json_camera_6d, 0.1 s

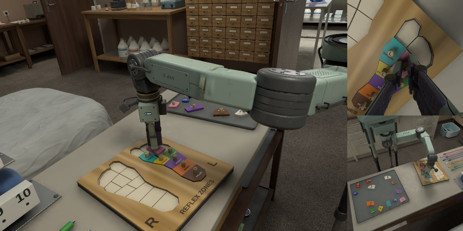R -59 82 794, 7 88 47, 2 -47 88, 10. Base. Camera 503, -7 -88 -47
{"arm": {"position": [-0.059, 0.082, 0.794], "rotation": [-0.997, 0.054, 0.050, 0.019, -0.470, 0.882], "gripper": 0.010}, "base": [0.000, 0.000, 0.000]}

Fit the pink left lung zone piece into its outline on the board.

{"arm": {"position": [-0.057, 0.088, 0.799], "rotation": [-0.997, 0.053, 0.049, 0.019, -0.471, 0.882], "gripper": 0.000}, "base": [0.000, 0.000, 0.000]}
